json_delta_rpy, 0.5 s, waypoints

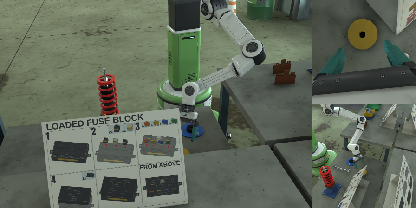R 741 -331 89, 31 -29 -91, -69 -72 0, 94. Base. Camera 1956 -813 1079, -82 24 -53, 30 95 -4

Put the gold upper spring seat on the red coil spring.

{"arm": {"position": {"x": 15.3, "y": -11.3, "z": -66.0}, "rotation": {"roll": 0.0, "pitch": 0.0, "yaw": 1.2}}, "base": {"forward": -0.1, "left": 0.2, "turn_left": 0.0}}
